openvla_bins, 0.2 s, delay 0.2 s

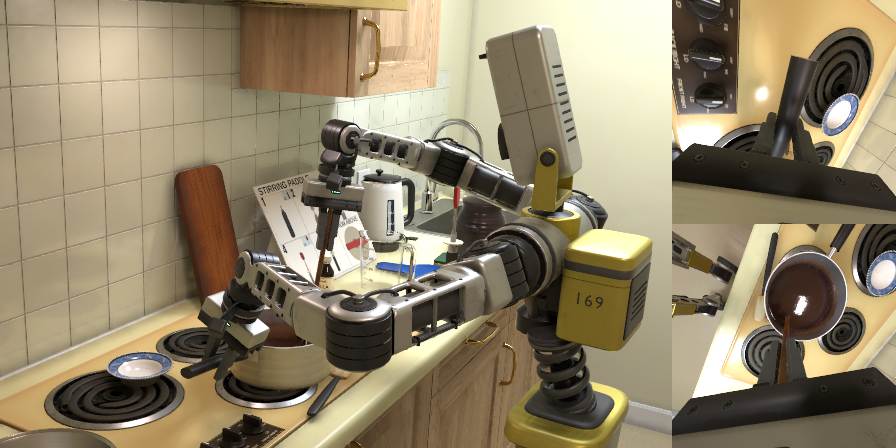R -21 38 1527, -15 97 18, -97 -11 -23, 9. L -209 244 1350, -40 82 41, -75 -55 36, 23. Base. Camera 673, 4 -97 -25

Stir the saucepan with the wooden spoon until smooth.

127 134 130 128 128 129 0 128 128 128 128 128 128 40 128 128 128
